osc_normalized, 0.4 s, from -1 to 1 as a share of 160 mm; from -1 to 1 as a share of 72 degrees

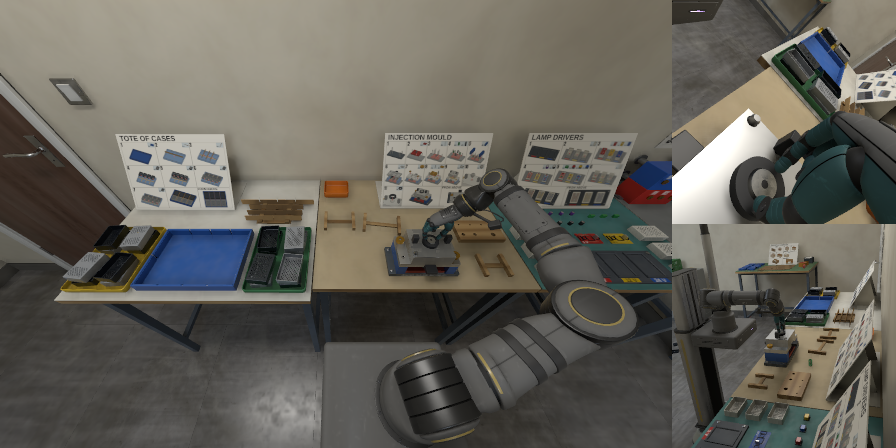R 447 -136 142, 0 0 -100, 0 100 0, 15, tips 13 20 104, 13 58 104, 5 36 61. Base. Head 0 48. Camera 18 158 675, 67 0 -74, 0 -100 0

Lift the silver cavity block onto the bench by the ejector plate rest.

[0.000, 0.000, -0.006, 0.000, 0.000, 0.000, 0.04, -0.001, -0.057, 0.000, 0.000, 0.064, 0.003, 0.000, 0.000, 0.000, 0.000, 0.000, 0.000, 0.000, 0.000]
